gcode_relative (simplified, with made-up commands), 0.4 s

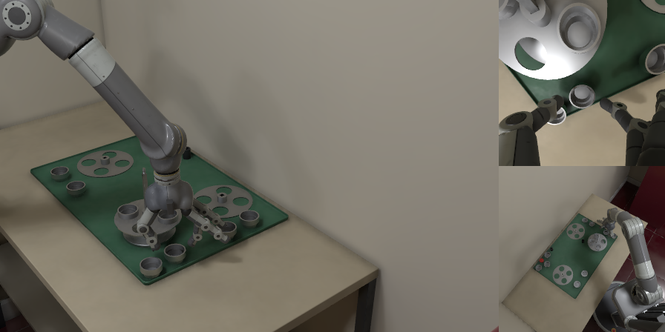R 661 -105 64, 2 0 -100, 100 0 2, 65, tips 0 -45 176, 30 125 157, 0 43 178, -30 124 157. Base. Camera 653 -1401 999, 13 86 -49, 99 -15 0

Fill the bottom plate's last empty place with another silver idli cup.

G91 G1 X0.1 Y-0.1 Z-14.5 A0.0 B0.0 C0.0 S55.3
M100 (thumb) 0.0 5.8 0.0
M100 (middle) 0.0 -5.4 0.0
